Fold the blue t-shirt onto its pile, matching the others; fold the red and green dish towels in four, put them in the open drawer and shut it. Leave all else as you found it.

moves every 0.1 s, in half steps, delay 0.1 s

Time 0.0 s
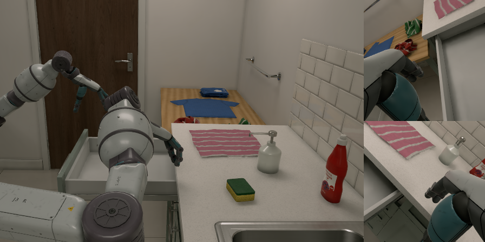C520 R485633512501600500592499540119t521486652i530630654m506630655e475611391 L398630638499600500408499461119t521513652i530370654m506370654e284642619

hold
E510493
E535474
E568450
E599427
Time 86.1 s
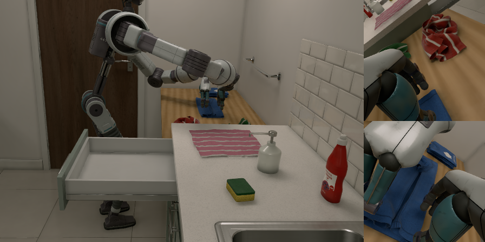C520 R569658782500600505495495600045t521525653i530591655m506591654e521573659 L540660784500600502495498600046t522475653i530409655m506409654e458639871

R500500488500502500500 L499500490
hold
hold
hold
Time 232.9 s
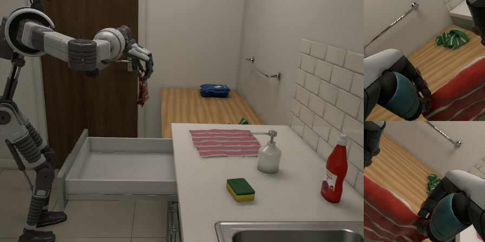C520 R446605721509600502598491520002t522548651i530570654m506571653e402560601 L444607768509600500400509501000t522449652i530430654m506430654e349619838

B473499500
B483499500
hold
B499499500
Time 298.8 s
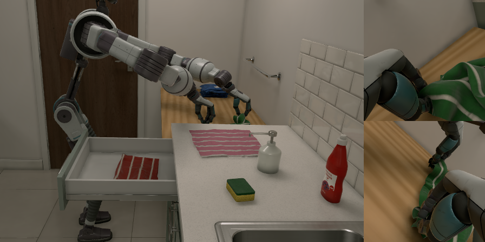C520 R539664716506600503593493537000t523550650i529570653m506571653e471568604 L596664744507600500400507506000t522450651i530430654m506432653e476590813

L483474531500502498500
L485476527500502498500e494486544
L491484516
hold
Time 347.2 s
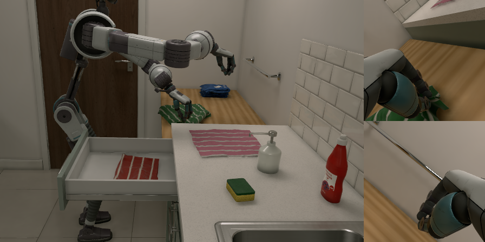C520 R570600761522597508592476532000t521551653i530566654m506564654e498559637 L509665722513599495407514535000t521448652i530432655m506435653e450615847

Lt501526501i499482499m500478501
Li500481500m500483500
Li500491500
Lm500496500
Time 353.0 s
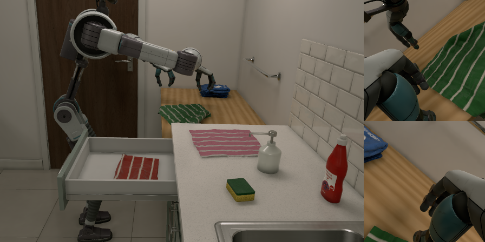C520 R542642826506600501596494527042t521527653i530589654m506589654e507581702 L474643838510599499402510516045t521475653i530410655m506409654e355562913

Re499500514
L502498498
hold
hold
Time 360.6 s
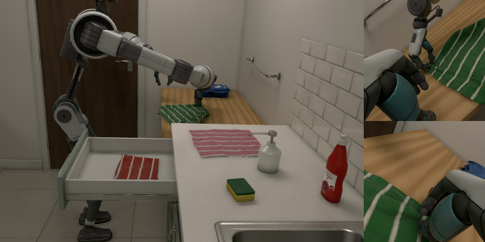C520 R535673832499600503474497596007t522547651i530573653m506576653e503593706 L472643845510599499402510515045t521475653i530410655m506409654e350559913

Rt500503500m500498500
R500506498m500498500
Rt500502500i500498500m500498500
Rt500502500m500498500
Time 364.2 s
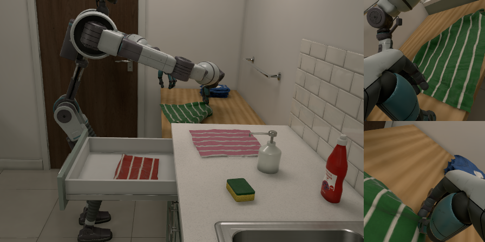C520 R548668831500600502478498598000t522551650i530570653m506571653e503590710 L477647838507600497416508554045t521475653i530410655m506409654e360564913

R526502497500504500500 L519510479502534502500
R524502497500504498500 L515512479500536502500
R524502497500506498500 L515510481500536500500
R526500497 L515510481502534502500
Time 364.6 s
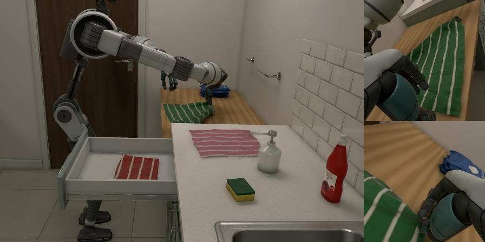C520 R554668830499600502481498598000t522551650i530570653m506571653e503590713 L481649833505600496433506574045t521475653i530410655m506409654e370567913

R524500497500504500500 L517512479502534502500
R524500499500504500500 L519510477502534502500
R526502497500504500500 L517510477502534502500
R526502497500504500500 L517510479502534502500
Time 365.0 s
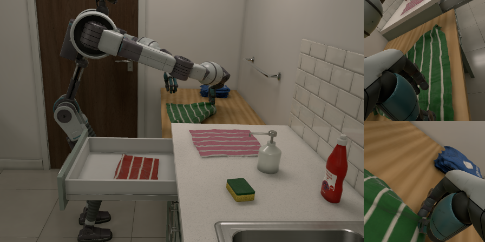C520 R559668829500600502484498599000t522551650i530570653m506571653e502590715 L484651829503600496454505589045t521475653i530410655m506409654e380571911

R524502497500506500500 L515510479502534502500
R524500497 L515510479502534502500e557514486
R522500497500504498500 L515510481502532502500e555510484
R514500497 L512506488502520502500
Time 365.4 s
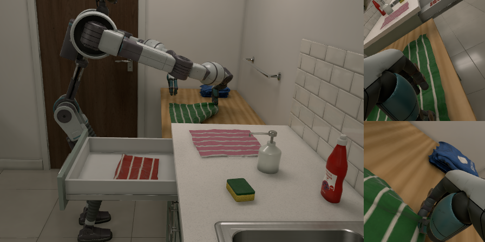C520 R564668829499600502488497599000t522551650i530570653m506571653e502590719 L488653825501600497478503597045t521475653i530410655m506409654e391575908

R506498500 L506500496500508500500
hold
hold
hold
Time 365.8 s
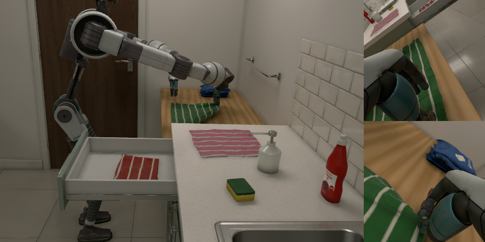C520 R566668829500600502489498599000t522551650i530570653m506571653e501589720 L489654823501600497487503599045t521475653i530410655m506409654e396576907

hold
L500502500
L500502500
L500502500
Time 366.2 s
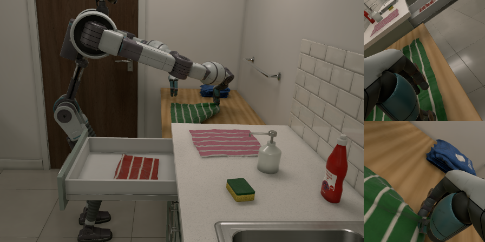C520 R566668829500600502489498599000t522551650i530570653m506571653e501589720 L489654823501600497487503599045t521475653i530410655m506409654e396576907

hold
hold
hold
R496500502 L502514506500502500500
R492500504500502500500 L504526512500504500500
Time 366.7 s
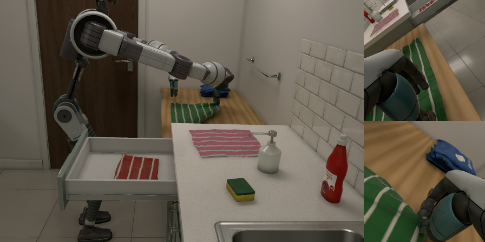C520 R566668829500600502489498599000t522551650i530570653m506571653e501589720 L489655823501600497487503599045t521475653i530410655m506409654e396576907

R492502504 L505534516500506500500
R492500504500502500500 L507532516500506500500
R490500504 L507532516502506500500
R490500504500502502500 L507532516502506500500
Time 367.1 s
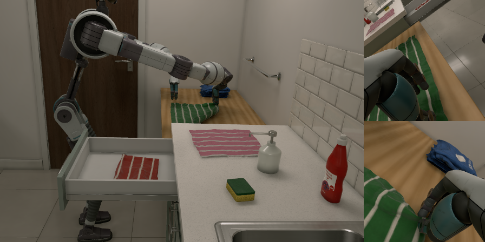C520 R564668829500600502490498600000t522551650i530570653m506571653e502589719 L490662826500600497491503600045t521475653i530410655m506409654e397579906

R490500504502504502500 L505534516500506500500
R492500504e506494490 L505530514500504500500
R496500502e506492494 L502518508
Re502496498 L502506504500502500500
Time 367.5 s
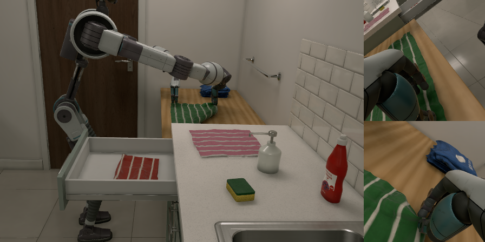C520 R563668830499600503492497600000t522551650i530570653m506571653e502589717 L491668829500600497495503600045t521475653i530410655m506409654e399582905

hold
hold
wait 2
L500508498e506496500
L502518496
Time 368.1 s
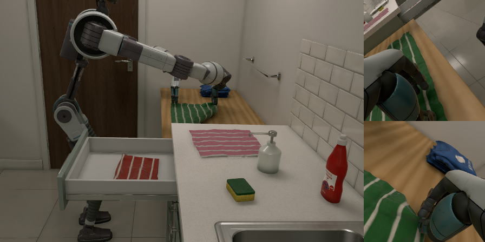C520 R563668830499600503492497600000t522551650i530570653m506571653e502589716 L491668830500600497496503600045t521475653i530410655m506409654e399583904

L504522496
L502520498
L502516500
L500512500
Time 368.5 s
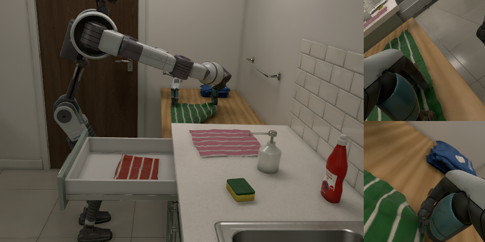C520 R563668830499600503492497600000t522551650i530570653m506571653e502589716 L492672829500600497496503600045t521475653i530410655m506409654e400584904

L500510498
L500508498
L500510500
L500510500
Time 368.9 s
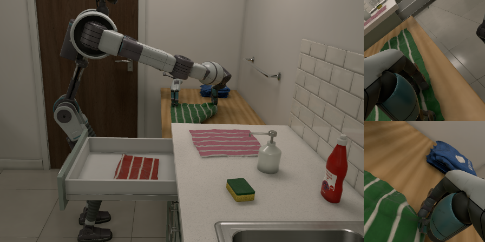C520 R563668830499600503492497600000t522551650i530570653m506571653e502589716 L492675829500600497496503600045t521475653i530410655m506409654e401585903

hold
L498508500500500500500
hold
L500508500
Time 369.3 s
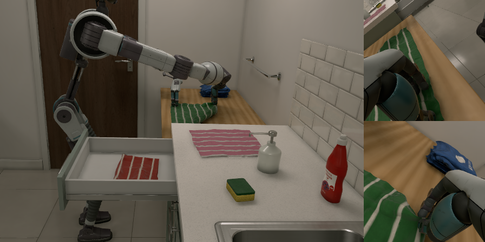C520 R562668830499600503492497600000t522551650i530570653m506571653e502589717 L492675829500600498496502600045t521475653i530410655m506409654e401585903

Lt500498500i500502500m500502500
Lt500497500m500501500
Lt500492499i500505499m500502499
Lt501487498i500507498m500503499
Li500507498
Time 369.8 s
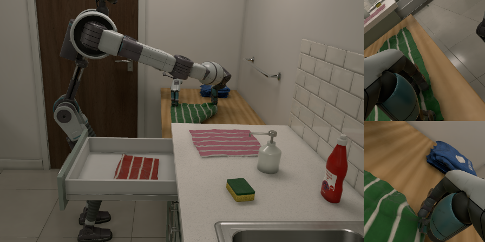C520 R562668830499600503492497600000t522551650i530570653m506571653e502589717 L492675829500600498496502600042t522474653i530412655m506410654e401585903

Lt501491499m500503500
Li500503500
Lt500496500i500502500m500503500
Li500503500
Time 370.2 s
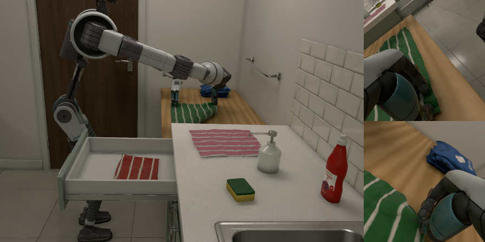C520 R563668830499600503492497600000t522551650i530570653m506571653e502589716 L492675829500600498496502600025t522462651i530419653m506414654e401585903

Lt500496500i500503500m500503500
Li500503500m500503500
L500506498t500496499i500503500m500503500
Lt500496499i500503500m500503500
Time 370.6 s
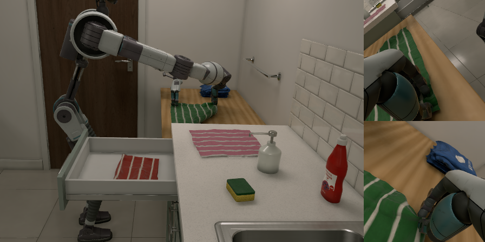C520 R563668830499600503492497600000t522551650i530570653m506571653e502589716 L492675829500600498496502600019t522459651i530422653m506417653e401585903

Li500503500m500503500
L498506500t500497500
Li500502500m500502500
Lt500498500i500502500m500502500
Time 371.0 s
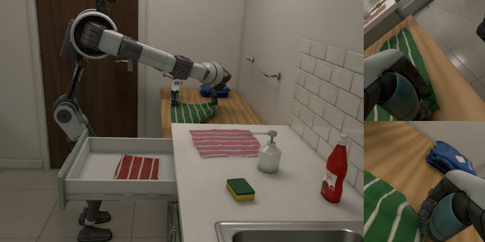C520 R563668830499600503492497600000t522551650i530570653m506571653e502589716 L492676828500600497496503600011t522455650i530426653m506421653e401585903

Lt500498500i500503500m500502500
Lt500497500m500502500
L500506500i500503500m500502500
Lt500497500m500502500
Li500503500m500503500
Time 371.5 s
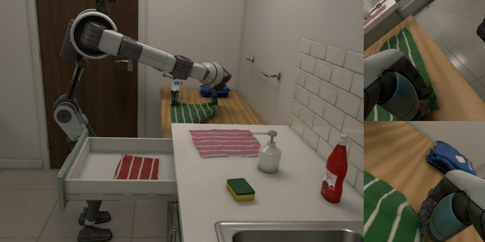C520 R562668830499600503492497600000t522551650i530570653m506571653e502589716 L492676828500600497496503600006t522452650i530429653m506424653e401585903

Lt500497499i500503499
Lt500497499m500503499
Lt500496499i500503499
hold
hold
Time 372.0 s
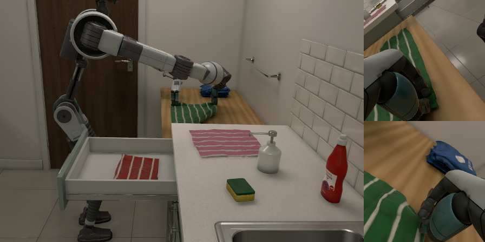C520 R562668830499600503492497600000t522551650i530570653m506571653e502589716 L492676828500600497496503600001t522450651i530430653m506428653e401585903

Li500504499
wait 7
L498502502
L498498502
R500500500 L500492500
L500488500m500501500
L500486500
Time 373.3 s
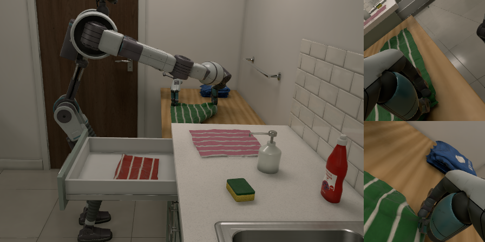C520 R563668830499600503492497600000t522551650i530570653m506571653e503589716 L492674828500600497496503600000t521450651i530431653m506428653e401585903

L500486500
L502484500
L502482500
L504478500
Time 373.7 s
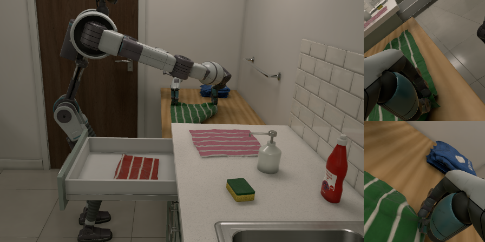C520 R563668830499600503492497600000t522551650i530570653m506571653e503589716 L492671828500600497496503600000t521450651i530431653m506429653e400584904

L504478500
Lt501496499
hold
hold
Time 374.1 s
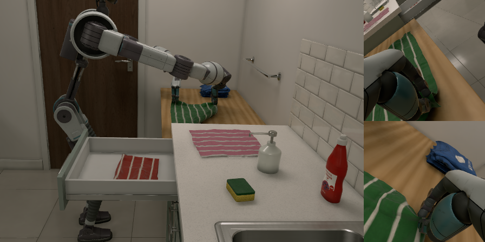C520 R563668830499600503492497600000t522551650i530570653m506571653e503589716 L493668828500600497496503600000t522450651i530431653m506429653e400583904

L500500500
R500496500 L500496498
R502478496498500498500 L502480492500500498500i499504499e502484504
R504458492498500496500 L501462486502498496500
R504446490498500496500 L503450484502498496500
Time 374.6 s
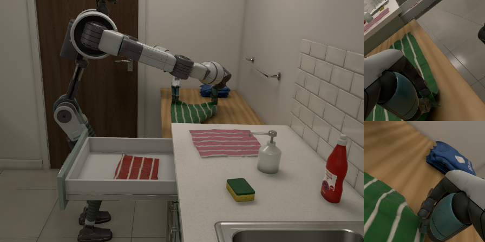C520 R563667830500600502492498600000t522551650i530570653m506571653e503588715 L493666828501600497496503600000t522450651i530431653m506429653e400582904

R502448488500500496500 L501452482502498496500m500501500
R504448490500500496500 L503452484502498496500
R504448490 L505452484500498496500
R504446492498500498500e511462480 L505452484500498496500
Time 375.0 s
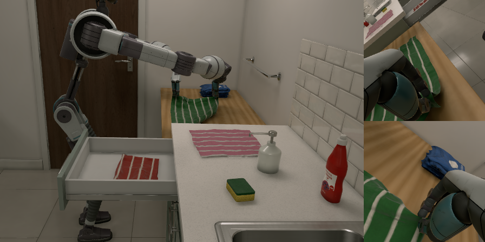C520 R563655828503600502492499600000t522551650i530570653m506571653e506582709 L494656824504600499494501600000t521450651i529431653m506429653e400577906

R504448490498500496500e511462482 L503454484502498496500
R504444490498500496500e509464482 L503452482502498496500
R504446490e507468482 L503450482500498496500
R504446492500500496500 L503450486500500496500
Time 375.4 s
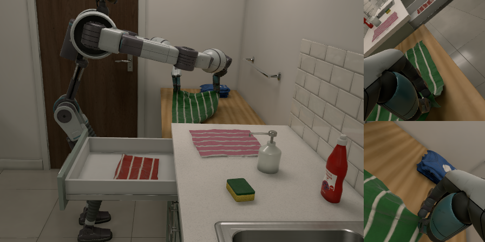C520 R564643825506600500492500600000t522551650i530570653m506571653e508574705 L495645821508600500493500600000t521450651i529431653m506430653e400574906

R508446492500500496500 L506446492500500494500
R508442492500500496500 L506444492500500494500e498474504
R506444494500500496500 L504444492500500494500
R506440494500500496500 L506442492500500494500
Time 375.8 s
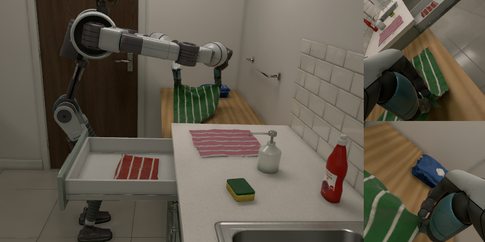C520 R566632824509600500493501600000t522551650i530570653m506571653e510568701 L496634818512599500492501600000t521450651i529431653m506430653e400570907

R506446492500500496500 L504446492500500494500
R508446492500500496500e505466484 L508444492500500494500
R508442492500500496500e505462486 L508444492500500494500
R508442492500500496500e504466488 L506444492500500494500
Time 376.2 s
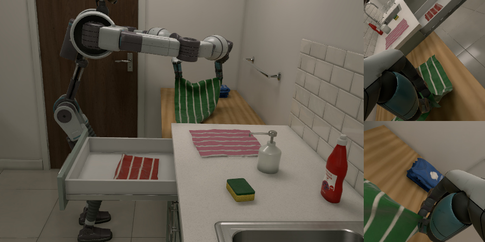C520 R567620822512599500493501600000t522551650i530570653m506571653e511561698 L498622817516599500492501600000t521450651i529431653m506430653e400566908

R506440492500500494500e502468488 L506442492500500494500
R506442492e500470490 L506444492500500494500
R508444492500500496500e500470492 L506444492500500494500
R508446492500500496500e500470490 L506446492500500496500
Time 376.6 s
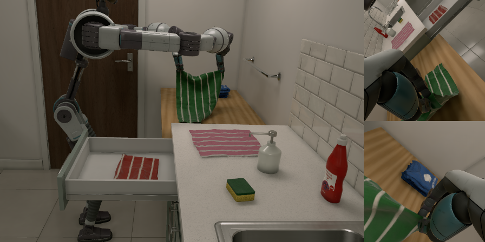C520 R569607820516599500493501600000t522551650i530570653m506571653e511554696 L499609815521598500492501600000t521450651i529431653m506430653e401562908

R508444494500500496500e500470492 L506444492500500494500
R506444496500500496500e500470494 L506444494502500494500
R504444500500500494500e498470496 L504442500502500494500
R502440502500500494500e498468498 L502442500500500494500
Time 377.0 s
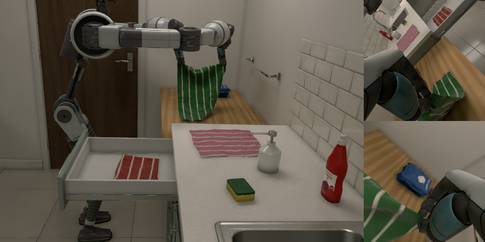C520 R570596819519598500493501600000t522551650i530570653m506571653e512548694 L501598813525597501492501600000t521450651i529431653m506430653e402559908

R502442502500500494500e498468500 L502444502500500494500
R504444500500500494500e498470500 L502446500500500496500
R506442500e496470502 L506442500500500494500
R506442500500500496500e496470502 L506444500500500494500
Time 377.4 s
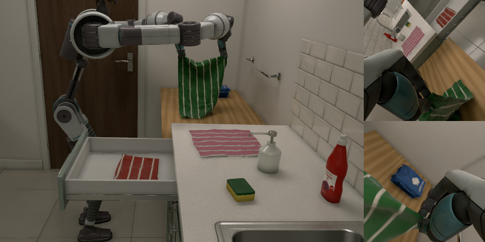C520 R571583819524597500493502600000t522551650i530570653m506571653e511541694 L501585813529596501492501600000t521450651i529431653m506430653e403554908

R504446500500498494500e496472502 L504446500500500494500e502478500
R504444502500500494500e496470502 L502444500500500494500e502476498
R502440502502500494500e496468502 L502442500500500494500
R502446500500500494500 L502446500500500494500
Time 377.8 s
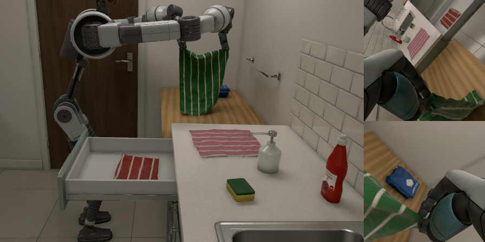C520 R572571819527596501493502600000t522551650i530570653m506571653e510534695 L503573813533594501492502600000t521450651i529431653m506430653e403550908

R506444498500500494500 L504444500502500494500
R506442500500500496500 L506442500502500494500
R504442500500500496500 L504444500500500494500
R504444500500500494500e492468506 L504444500500500494500e506478498
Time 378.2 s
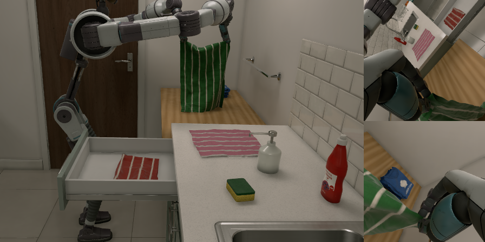C520 R573559819531595501493502600000t522551650i530570653m506571653e510529696 L504561813538593501492502600000t521450651i529431653m506430653e405546907

R504446502500500494500e492468504 L502448500500500494500e506474494
R502464500e494480504 L500466500
Re498494500
hold
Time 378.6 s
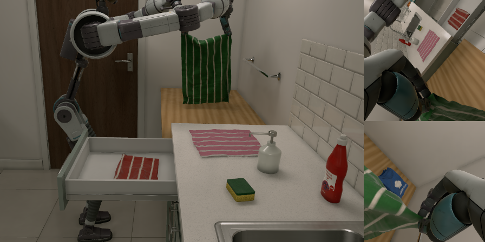C520 R574548819534594501493502600000t522551650i530570653m506571653e508523698 L504551813541591501493502600000t521450651i529431653m506430653e406542907

hold
R500498502
hold
R496498500
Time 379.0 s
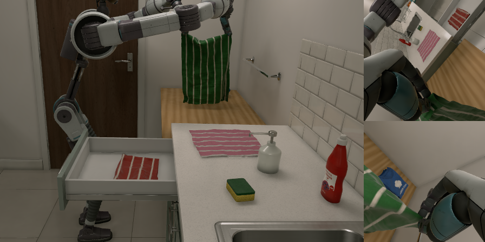C520 R575548819534594501493502600000t522551650i530570653m506571653e508523698 L505551813541591501493502600000t521450651i529431653m506430653e406542907

R496498500 L498498500
hold
L500500500
hold
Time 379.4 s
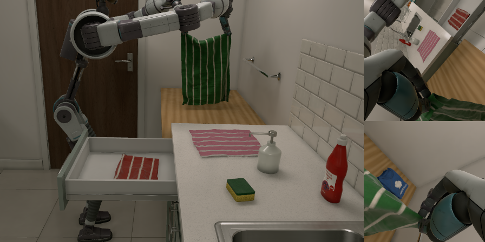C520 R574548819534594501492502600000t522551650i530570653m506571653e508523698 L504550813541591501492502600000t521449651i529431653m506430653e406542907

hold
hold
hold
hold
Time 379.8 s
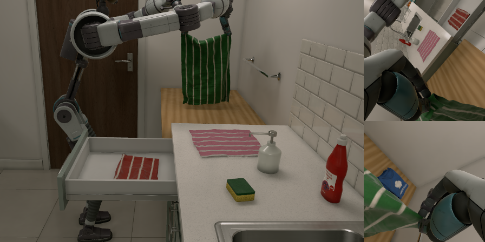C520 R574548819534594501493502600000t522551650i530570653m506571653e508523698 L504550813541591501493502600000t521449651i529431653m506430653e406542907

hold
hold
hold
hold
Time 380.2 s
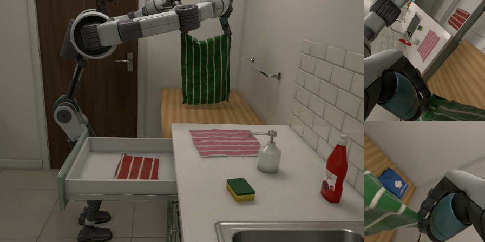C520 R574548819534594501493502600000t522551650i530570653m506571653e508523698 L504550813541591501493502600000t521449651i529431653m506430653e406542907

hold
hold
hold
hold
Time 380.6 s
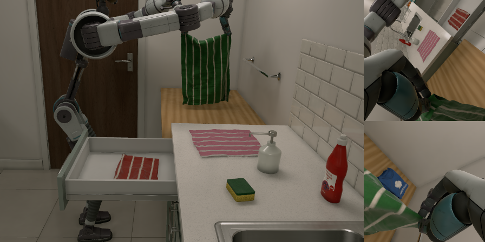C520 R574548819534594501493502600000t522551650i530570653m506571653e508523698 L504550813541591501493502600000t521449651i529431653m506430653e406542907

hold
hold
hold
hold
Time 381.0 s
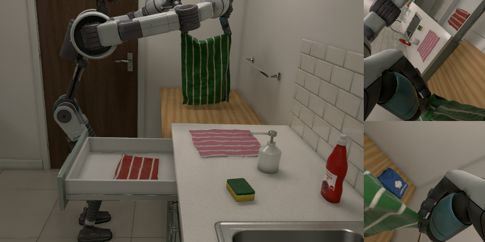C520 R574548819534594501493502600000t522551650i530570653m506571653e508523698 L504550813541591501493502600000t521449651i529431653m506430653e406542907

hold
hold
hold
hold
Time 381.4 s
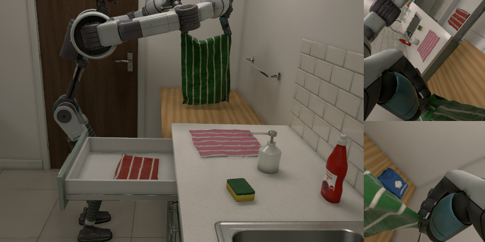C520 R574548819534594501493502600000t522551650i530570653m506571653e508523698 L504550813541591501493502600000t521449651i529431653m506430653e406542907

hold
hold
hold
hold
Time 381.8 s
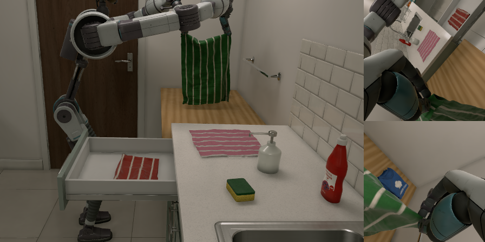C520 R574548819534594501493502600000t522551650i530570653m506571653e508523698 L504550813541591501493502600000t521449651i529431653m506430653e406542907

hold
hold
hold
hold
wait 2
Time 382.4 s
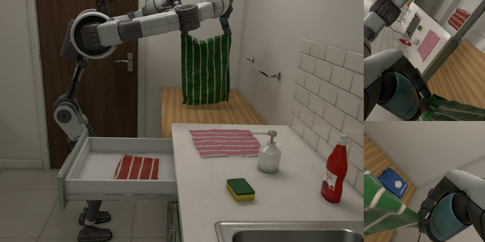C520 R574548819534594501493502600000t522551650i530570653m506571653e508523698 L504550813541591501493502600000t521449651i529431653m506430653e406542907

hold
hold
hold
hold
